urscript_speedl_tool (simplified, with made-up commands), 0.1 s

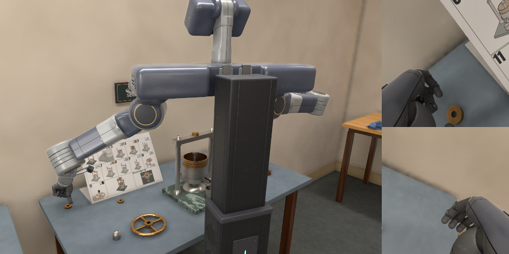R 300 385 1513, 0 100 0, -35 0 94, 54, tips 15 12 124, 21 81 125, 4 81 125, -13 82 122, -27 84 110. L -551 707 1169, 0 100 0, 62 0 -78, 28, tips 16 -17 106, 16 -77 107, 6 -43 75, -10 -40 66, -21 -39 59. Base. Camera 740, 1 28 96, 100 -2 0

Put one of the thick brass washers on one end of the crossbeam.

right: speedl(in_tool([0.000, 0.000, 0.000, 0.00, 0.00, 0.00]), a=5)
right: rq_move(112)
right: set_thumb([0.000, 0.000, 0.000])
right: set_index([0.000, 0.000, 0.000])
right: set_middle([0.000, 0.000, 0.000])
right: set_ring([0.000, 0.000, 0.000])
right: set_little([0.000, 0.000, 0.000])
left: speedl(in_tool([-0.003, -0.001, 0.029, 0.00, 0.00, 0.00]), a=5)
left: rq_move(180)
left: set_thumb([0.000, 0.000, 0.000])
left: set_index([0.000, 0.000, 0.000])
left: set_middle([0.000, 0.000, 0.000])
left: set_ring([0.000, 0.000, 0.000])
left: set_little([0.000, 0.000, 0.000])
set_base([0.000, 0.000, 0.00])
